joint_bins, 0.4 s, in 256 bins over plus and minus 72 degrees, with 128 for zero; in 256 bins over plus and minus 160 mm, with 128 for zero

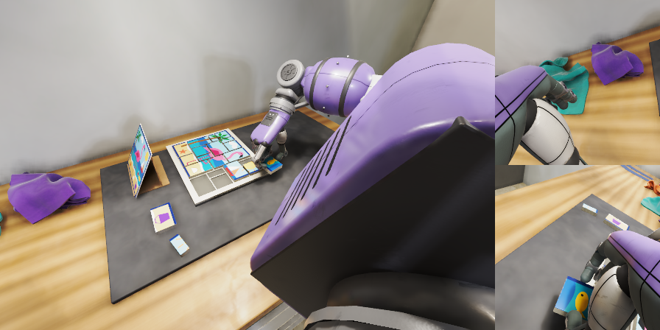R joints -36 76 67 90 125 -91 -79, 310 -473 47, -16 10 -98, 35 93 3, 24, tips 16 20 106, 16 74 108, 7 44 64, -11 42 57. L joints 121 14 -63 113 57 -115 82, 484 -32 206, 0 0 -100, -100 0 0, 96, tips 15 12 123, 21 -106 124, 4 -106 125, -13 -107 122. Torso joints 313. Base. Head -61 40. Camera 158 -74 403, 38 -67 -64, -87 -49 0

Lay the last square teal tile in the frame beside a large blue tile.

127 162 115 120 133 115 90 23 128 128 128 128 128 128 128 128 128 128 128 128 128 128 128 128 128 128 128 255 128 128 128 128 128 128 128 128 128 128 128 128 128 128 128 128 128 128
